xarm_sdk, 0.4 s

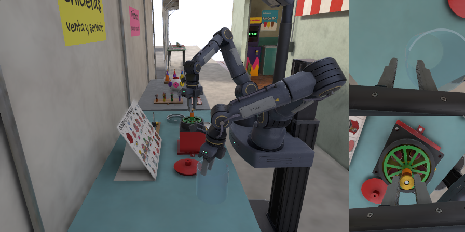R 388 -75 237, 0 0 -100, -83 -56 0, 23. L 369 391 153, 17 -13 -98, -58 -81 1, 33. Base. Camera 484 1148 641, 0 -94 -34, -100 1 -2
right.set_servo_cartesian([387.6, -75.1, 236.6, -179.9, 0.0, -55.8])
right.set_gripper_position(179)
left.set_servo_cartesian([368.8, 390.8, 153.3, 179.6, -12.2, -35.5])
left.set_gripper_position(254)
base.move(0.0, 0.0, 0.0)

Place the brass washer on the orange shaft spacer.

right.set_servo_cartesian([387.3, -75.4, 229.5, -179.9, 0.0, -55.8])
right.set_gripper_position(1)
left.set_servo_cartesian([368.9, 390.6, 153.3, 179.6, -12.2, -35.5])
base.move(0.1, -0.1, 0.0)
